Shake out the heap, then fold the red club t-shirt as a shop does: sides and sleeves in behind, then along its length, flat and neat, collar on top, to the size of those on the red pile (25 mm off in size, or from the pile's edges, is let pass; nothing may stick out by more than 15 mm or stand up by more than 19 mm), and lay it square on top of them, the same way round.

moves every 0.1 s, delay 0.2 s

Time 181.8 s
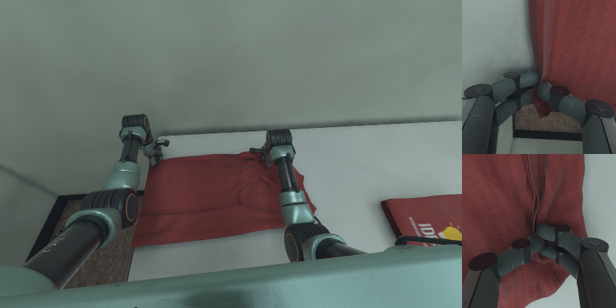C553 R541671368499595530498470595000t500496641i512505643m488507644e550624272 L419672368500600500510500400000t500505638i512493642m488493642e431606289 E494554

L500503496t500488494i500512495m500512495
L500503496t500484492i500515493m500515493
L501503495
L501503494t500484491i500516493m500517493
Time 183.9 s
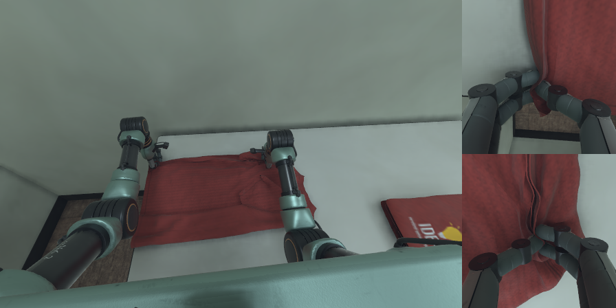C553 R541668367499595533498467594000t500496641i512504643m488506644e549625269 L419672364500600502510502400000t500504640i512493644m488493644e431610284 E494554

R501489494502500500500 L501493497502500500500
R501490494502500500500 L500493497
R501491494502501500500m500482491 L500494497
R501493496502501500500 L500495498
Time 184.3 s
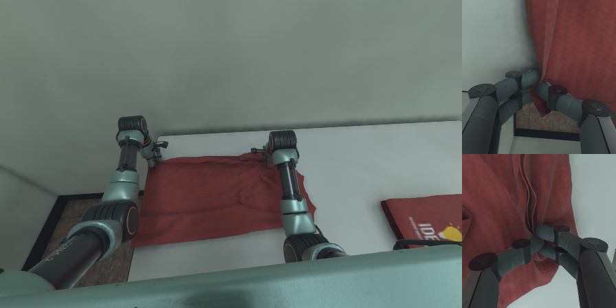C553 R541663364499593536499464593000t500496641i512504643m488506644e549626266 L420669364500600503510503401000t500504640i512493644m488493644e431612282 E494554

hold
Rt500520488
hold
hold
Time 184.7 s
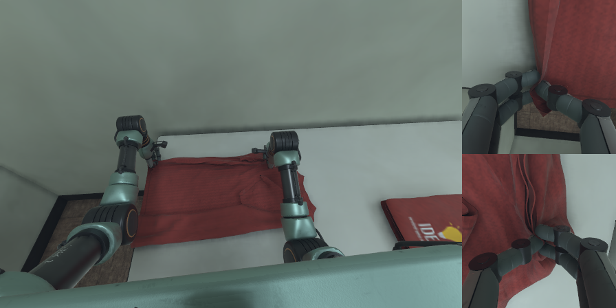C553 R542661363499593538500462593000t500496641i512504643m488506644e548626264 L420667363500600504510504401000t500504640i512493644m488493644e430612282 E494554

Ri500485492m500481490
R500499499501500500500i500484492
R500500499506499501500 L500499499501500500500
R500500499510498502500
R501500499513498502500t500520487
R501500500514498502500
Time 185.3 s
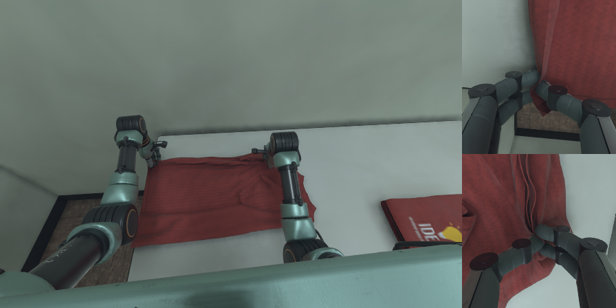C553 R542661363499591541499459591000t500497641i512504643m488506644e548627262 L420667363500600504510504401000t500504640i512493644m488493644e430613281 E494554

R500501500514497502500
R500500500513497502500
R501501500513498502500
R501500500513498502500
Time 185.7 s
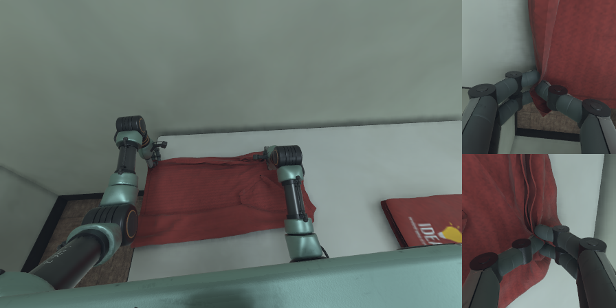C553 R541661364495582557498443582000t500497641i512503643m488506644e550628253 L419667363500600505510505401000t500504640i512493644m488493644e430613281 E494554

R501500499513498503500
R500501499513498503500
R500502500514498502500
R500501501512498502500t500519488i500486493m500481491
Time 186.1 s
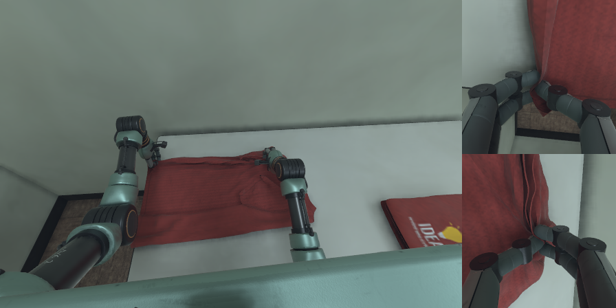C553 R541661365490570571497429570000t500497641i512503643m488506644e553629244 L419667363500600505510505401000t500504640i512493644m488493644e430613281 E494554

R501498501507499501500t500512493i500492496m500488494
R500497502t500497501i500505502m500501500
R500496503501500500500t500487504i500513504m500509502
R499496504t500485504i500514504m500511502
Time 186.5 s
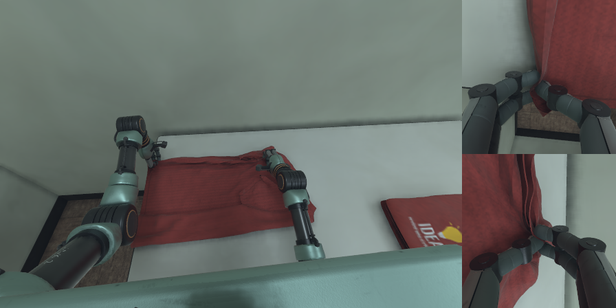C553 R541662365487559580498419559000t500496641i512503643m488506644e556629239 L419667363500600505510505401000t500504640i512493644m488493644e430613282 E494554

Rt500487504i500512503m500510502
R500499500t500495501i500505501m500504501
Rt500499500i500501500
Rt500501500
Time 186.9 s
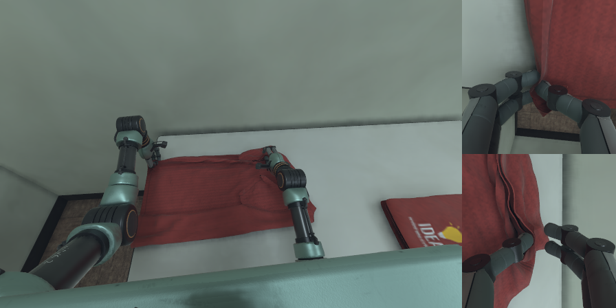C553 R541660367487557581498418558015t500483645i512515647m488515646e555629240 L419667363500600505510505401000t500504640i512493644m488493644e430613282 E494554

Rt500501500
hold
R501500499
R501502500
R502505501
R503506502
R503505502
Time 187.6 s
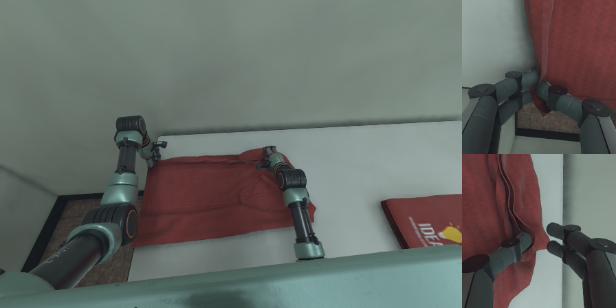C553 R541661367487558581498418558017t500483646i512517647m488516647e556629240 L419667363500600505510505401000t500504640i512493644m488493644e430613282 E494554

R501503503
R500500505
R500499506
R500499506
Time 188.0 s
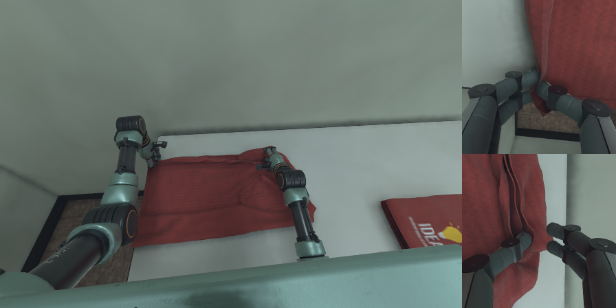C553 R542664368487558581498418558017t500483646i512517647m488516647e557629241 L419667363500600505510505401000t500504640i512493644m488493644e430613282 E494554

R500500505
R500499506
R500499506
R500499506
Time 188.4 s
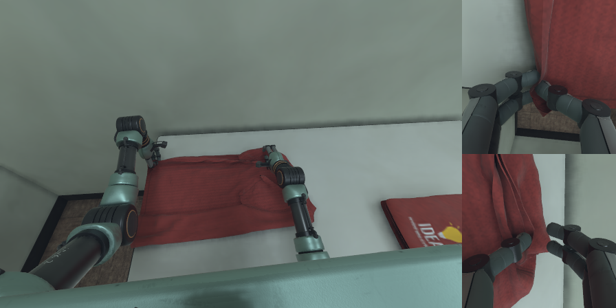C553 R542664371487557581498418558017t500483646i512517647m488516647e557629244 L419667363500600505510505401000t500504640i512493644m488493644e430613281 E494554

R500499506
R500499505t500501500i500499500m500499500
R500501502t500506498i500495499m500496499
R500501499t500504500i500496500m500496500
